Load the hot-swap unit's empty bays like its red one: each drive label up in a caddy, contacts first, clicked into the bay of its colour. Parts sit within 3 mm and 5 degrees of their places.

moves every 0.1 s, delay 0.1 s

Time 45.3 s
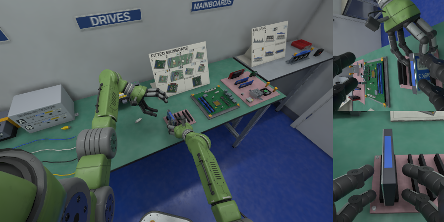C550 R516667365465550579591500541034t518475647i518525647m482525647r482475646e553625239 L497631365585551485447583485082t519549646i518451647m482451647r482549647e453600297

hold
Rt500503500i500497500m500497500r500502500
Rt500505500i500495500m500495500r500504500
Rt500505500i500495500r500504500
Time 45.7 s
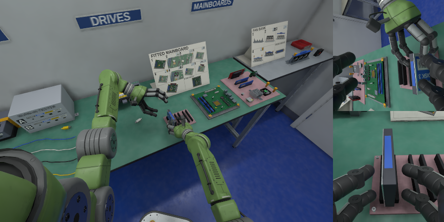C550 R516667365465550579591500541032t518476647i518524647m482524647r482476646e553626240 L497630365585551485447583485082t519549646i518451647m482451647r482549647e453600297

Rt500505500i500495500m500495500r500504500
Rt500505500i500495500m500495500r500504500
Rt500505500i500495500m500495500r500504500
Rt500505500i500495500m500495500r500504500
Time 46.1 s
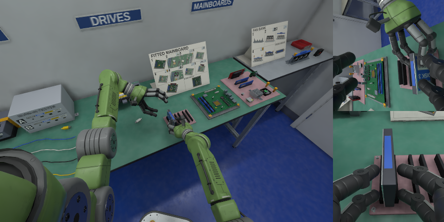C550 R516667365465550579591500541019t518483647i518518647m482518647r482481646e553626240 L497630365585551485447583485082t519549646i518451647m482451647r482549647e453600297

Rt500505500i500495500m500495500r500504500
Rt500505500i500495500m500495500r500504500
Rt500500499i500499500m500499500r500504501
Rt500500499i500500499r500504500
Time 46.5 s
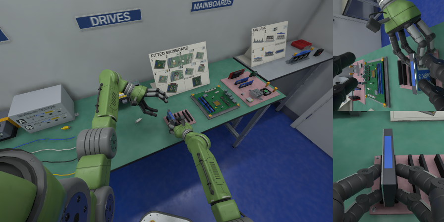C550 R516667365465550579591500541012t518487648i518515647m482514647r482485646e553626240 L497630365585551485447583485082t519549646i518451647m482451647r482549647e453600297

Rt500503499i500497499m500497499r500501500
Rt500515495i500481492m500482492r500515493
Rt500525488i500466482m500467482r500530483
Rt500531481i500458472m500458472r500539473
Rt500528484i500461475m500462476r500536477
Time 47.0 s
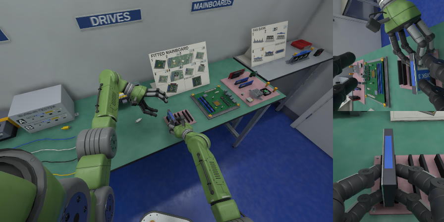C550 R516667365465550579591500541009t518488647i518513647m482513646r482487646e553626240 L497630365585551485447583485082t519549646i518451647m482451647r482549647e453600297

Rt500526485i500464477m500465478r500534479
Rt500525486i500465479m500466479r500532481
Rt500524487i500465480m500467480
R500497499i500466480m500467481r500531482
R500487499
R501475499500500501500
R501470498500498503500i500467481
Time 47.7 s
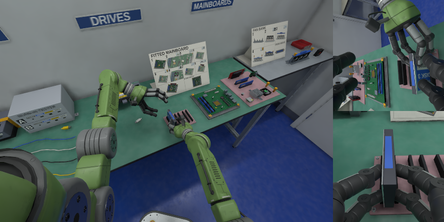C550 R516665365465550579591500541009t519489646i518513646m482512646r482488646e553625240 L497631365585551485447583485082t519549646i518451647m482451647r482549647e453600297

R502473496499496506500
R503478496499495510500
R504484496499494513500t500523488m500468482r500530483
R505485495499492515500
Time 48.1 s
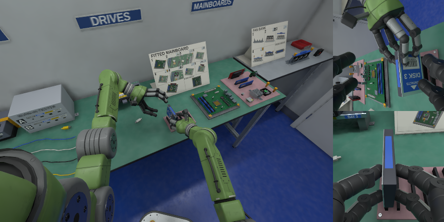C550 R517654364457548577589508545009t519489646i518513646m482512646r482488646e554623239 L497630365585551485447583485082t519549646i518451647m482451647r482549647e453600297

R505484494499491516500
R504485494499491515500
R504486495499492514500
R504487494499492515500
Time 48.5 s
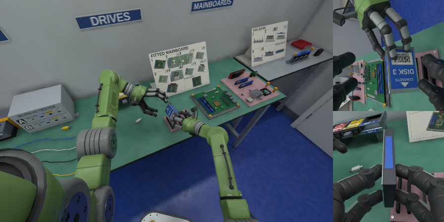C550 R518648362439538570579527554009t519489646i518513646m482512646r482487646e556624241 L497630365585551485447583485082t519549646i518451647m482451647r482549647e453600297

R504487494499492515500
R504487495499492514500
R503487496499493513500
R502492497499495508500
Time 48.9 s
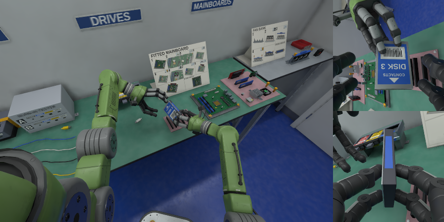C550 R519642360425525561565544562009t519489646i518513646m482512646r482487646e558625244 L497630365585551485447583485082t519549646i518451647m482451647r482549647e453600297

hold
hold
hold
R500499498
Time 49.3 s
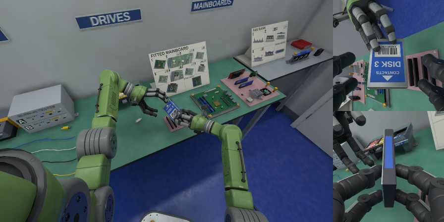C550 R519640359421520558559549564009t519489646i518513646m482512646r482487646e558625246 L497630365585551485447583485082t519549646i518451647m482451647r482549647e453600297

hold
B498505504
B496515512
L498499498 B494526522
B492536530
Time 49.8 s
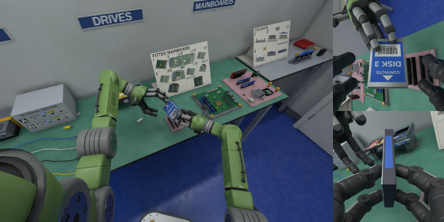C550 R518640359421519558559549564009t519489646i518513646m482512646r482487646e556625246 L496630365584552485446583485082t519549646i518451647m482451647r482549647e450600297

B490544537
B488551543
B486555547
B485559550
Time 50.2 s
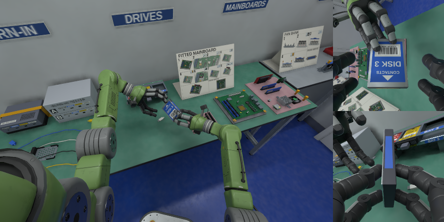C550 R519640359421520558559549564009t519489646i518513646m482512646r482487646e558625246 L496631364585551485447583485082t519549646i518451647m482451647r482549647e452600296

B484560551
B485559550
B486556548
B487551544
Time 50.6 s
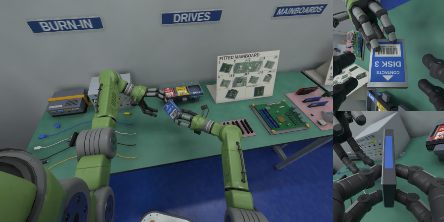C550 R519640359421520558559549564009t519489646i518513646m482512646r482487646e558625246 L497630364585551485447583485082t519549646i518451647m482451647r482549647e453600296

B489545538
B491536530
B494527523
B496517515
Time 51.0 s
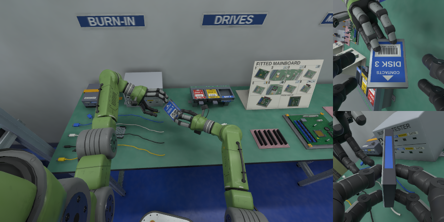C550 R520640359421520558559549564009t519489646i518513646m482512646r482487646e560625246 L498631364585551485447584485082t519549646i518451647m482451647r482549647e455600297

hold
hold
hold
hold
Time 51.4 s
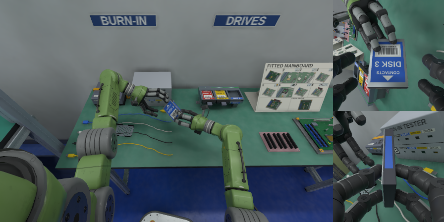C550 R520640359421520558559549564009t519489646i518513646m482512646r482487646e560625246 L498630365585551485447584485082t519549646i518451647m482451647r482549647e454600297

hold
hold
hold
hold
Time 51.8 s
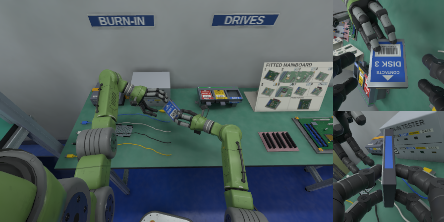C550 R519640359421520558559549564009t519489646i518513646m482512646r482487646e558625246 L497630365585551485447583485082t519549646i518451647m482451647r482549647e453600297

hold
L503500498
L510504496
L517509494499499500500
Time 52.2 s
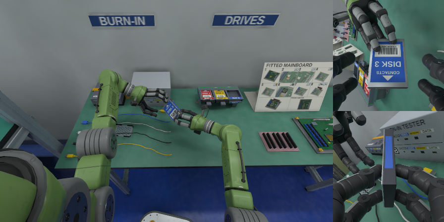C550 R519640359421520558559549564009t519489646i518513646m482512646r482487646e558625246 L497631364585551485447583485082t519549646i518451647m482451647r482549647e453600297

L521511494
L522512494499500499500
L521511495
L518510495
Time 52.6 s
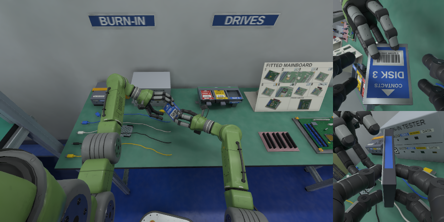C550 R519640359421520558559549564009t519489646i518513646m482512646r482487646e558625246 L505635363585551485447583484082t519549646i518451647m482451647r482549647e456604295

L510505497500499500500
L504501498
hold
Lt500496500i500502500m500503500r500498500
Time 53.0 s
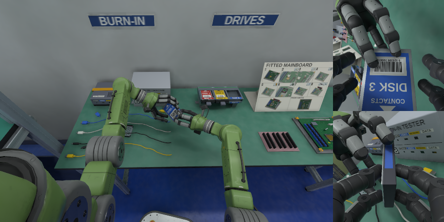C550 R519640359421520558559549564009t519489646i518513646m482512646r482487646e558625246 L510638362585550485448583483082t519549646i518451647m482451647r482549647e458606294

Lt500490500i500508500m500508500r500492500
Lt500488500i500512500m500512500r500488500
Lt500501500i500501500m500501500r500499500
Lt500492499i500514498m500514498r500487498
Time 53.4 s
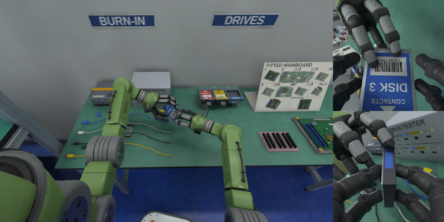C550 R519640359421520558559549564009t519489646i518513646m482512646r482487646e558625246 L510638362585550485448584483064t519539647i518459647m482458647r482542647e458606294

Lt500482497i500528494m500530494r500471494
Lt500468491i500544485m500545485r500455485
Lt500476493i500533488m500543486r500457486
Lt500514503i500481505m500503500r500496500
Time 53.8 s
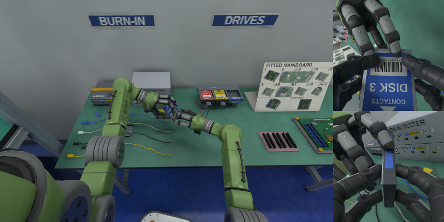C550 R519640359421520558559549564009t519489646i518513646m482512646r482487646e558625246 L510638362585550485448584483011t519517641i518490639m482461646r482540646e458606294

Lm500504501r500495501
Lr500494500
Lm500507500r500492500
Li500493500
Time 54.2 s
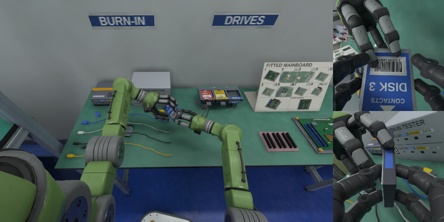C550 R519640359421520558559549564009t519489646i518513646m482512646r482487646e558625246 L510638362585550485448584483053t519536646i518467647m482459647r482541647e458606294

Li500498500m500509499r500491499
Lm500510499r500490499
Lr500489499
Lm500511499r500488499
Rt500517492i500474487m500476488r500524488 Lm500512499
Rt500506498i500491497m500491497r500509497 Lm500512498r500487498
Rt500499500i500501500m500501500r500499500 Lm500513498r500486498
Rt500499500i500501500m500501500r500499500 Lm500514498r500485498
Rt500498500i500501500m500501500r500499500 Lm500514498
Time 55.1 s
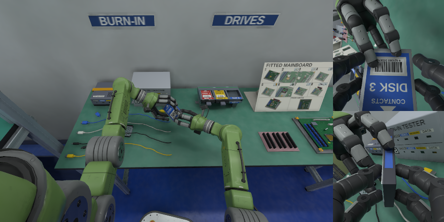C550 R519640359421520558559549564012t519487647i518515647m482514647r482486646e558625246 L510638362585550485448584483058t519537646i518463647m482460647r482541647e458606294

Ri500501500m500502500r500498500 Lm500515498r500484498
Rt500494499i500505499m500505499r500495499 Lr500483498
Rt500492499i500509499m500509499r500491499 Lm500516498r500482497
Rt500493500i500507500m500507500r500493501 Lm500517497r500481497
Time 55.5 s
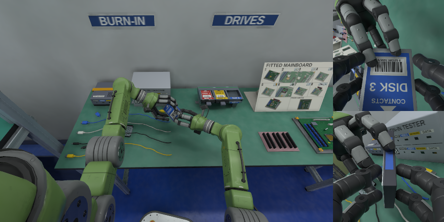C550 R519640359421520558559549564018t519483646i518518647m482517646r482483646e558625246 L510638362585550485448583483058t519537646i518463647m482460647r482541647e458606294

Rt500494500i500504500r500496501
R502499497 L499499499m500518497r500480497
R511497490 L495497499501501501500m500518497r500479496
R521494484t500495501i500502500m500503500r500498500 L490495500502502502500i500501500m500519497r500478496
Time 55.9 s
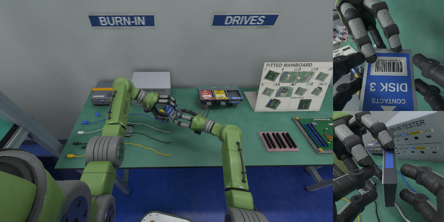C550 R520640358421520558559549564030t519477646i518523646m482522646r482477647e558625246 L510638362585550485448583483058t519537646i518463647m482460647r482541647e458606294

R527494486t500497501 L488496500505505505500r500477496
R528495494t500499500m500502500 L488500499507508509500m500520497
R530497505 L489503498508510512500m500521497r500476495
R531499514 L490504499509511512500r500475495
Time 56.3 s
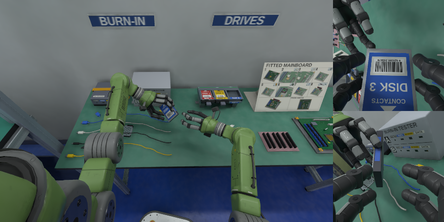C550 R532638355421520558559548564035t519474647i518525647m482525646r482475647e560624244 L505638362578559482439579494057t519537646i518464647m482460647r482541647e457604296

R529499515t500501500 L489505499509511512500m500522496
R525500513 L488504498509512512500r500474495
R523499512 L489504497509512512500m500523496r500474494
R522499511 L489503497508512512500m500524496r500473494
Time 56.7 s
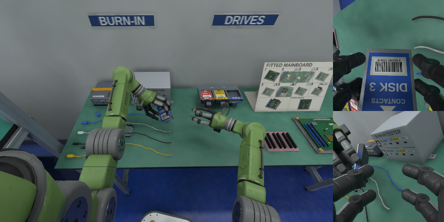C550 R543638361421519558559549565034t519475646i518525647m482525646r482475647e565623251 L499641361563575478427566516057t519537646i518464647m482460647r482540647e459601297

R515498506 L489504497508513512500m500524495r500472494
L489504498507513512500m500525495
L489504498506513512500m500526495r500471494e507494504
L488504498506514512500r500471493e507494504
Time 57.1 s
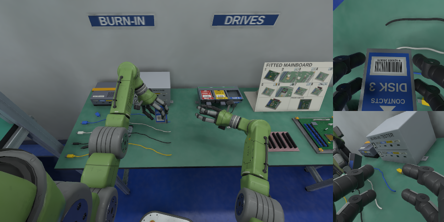C550 R548638364421520558559549565034t519475647i518525647m482525646r482475647e568622256 L494644361544587477421550536057t519537646i518464647m482460647r482540647e461600298

Re500500501 L489505497506514512500m500527495r500470493e508494501
R500500499 L489505498506514511500m500527494e508497501
Re501502502 L489504498505514511500m500528494r500469493e508497500
L489505497504514512500m500529494e508499500
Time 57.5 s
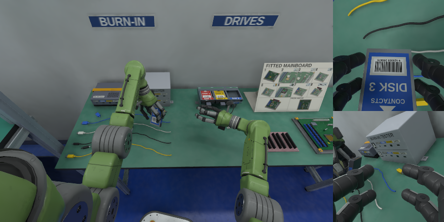C550 R548639364421520558559549564034t519475647i518525647m482525646r482475647e568622256 L488647361524594478424533557057t519537646i518464647m482460647r482540647e464598298

L489505497504514512500r500468492e508500499
Re501500502 L489505498504514512500m500530493e508499497
L489504497504515512500r500467492e508501498
L489505497503515512500m500531493e508504497
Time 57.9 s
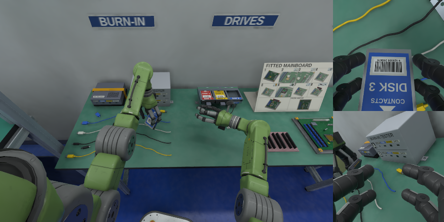C550 R548639364421520558559549564034t519475647i518525647m482525646r482475647e568623256 L483650360502598480434516573057t519537646i518464647m482460647r482540647e467598297

L490505497502514512500r500466491e508504497
L490504498501513511500m500532492e507503497
L491504498501512510500m500533492r500465491e506504497
Re501497502 L492504498501510509500e505507497
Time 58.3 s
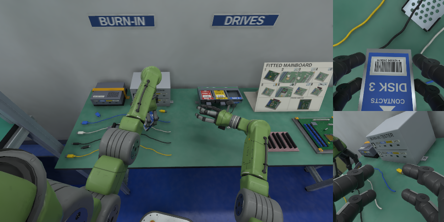C550 R548638364421520558559549564034t519475647i518525647m482525646r482475647e568623256 L478652360482597484449505586057t519537646i518464647m482460647r482540647e470599295

L491504497501511510500m500534491r500464490e506507496
L490505497500513512500e506507495
L489506497500514513500m500535491r500463490e506508494
L489506497499514513500m500536490e505509493
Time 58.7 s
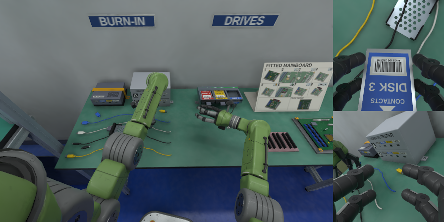C550 R548638364421520558559549564034t519475647i518525647m482525646r482475647e568622256 L474655359464593489465497594057t519537646i518464647m482460647r482539647e473602293

L489506497499513513500r500463489
L488506497499513513500m500537490r500462489
L488506497498513513500
L488507497498513514500m500538489r500461489
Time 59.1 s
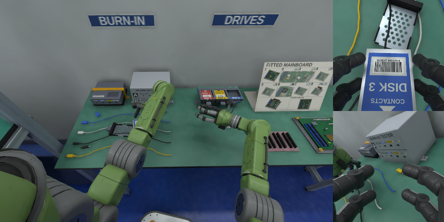C550 R548638364421520558559549564034t519475647i518525647m482525646r482475647e568622256 L468657359446584497485494599057t519537646i518464647m482460647r482539647e474607289

L488507497498512514500r500461488
L489507497497512514500m500539489
L490505498497511513500m500539488r500460488
L491504498498509511500m500540488
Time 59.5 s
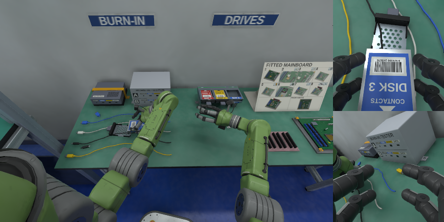C550 R548638364421520558559549564034t519475647i518525647m482525646r482475647e568622256 L462660358430571504504498600057t519537646i518464647m482460647r482539647e475615285

L494502498499506506500
L498501498m500541488
hold
hold
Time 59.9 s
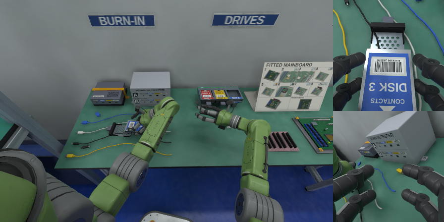C550 R548638364421520558559549564034t519475647i518525647m482525646r482475647e568622257 L461661358425565509511500599057t519537646i518464647m482460647r482539647e475618283

hold
hold
R499499499
R498499499
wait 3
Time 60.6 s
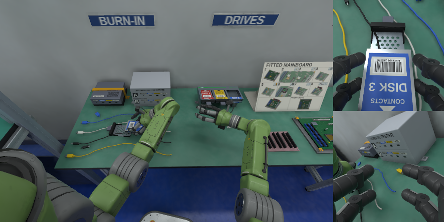C550 R548638364421520558559549564034t519475647i518525647m482525646r482475647e568622256 L461661358425566509511500599057t519537646i518464647m482460647r482539647e475618283

L485501500
L470504502500499501500
L459507502
L456509503500499502500
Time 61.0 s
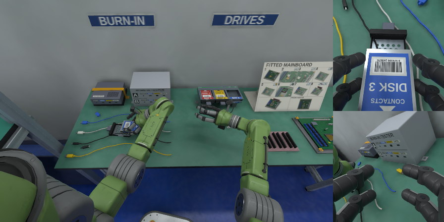C550 R548638364421520558559549564034t519475647i518525647m482525646r482475647e567622256 L452663359424565508510500599057t519537646i518464647m482460647r482539647e473619282

L467514501
L484515500
L495511499
hold
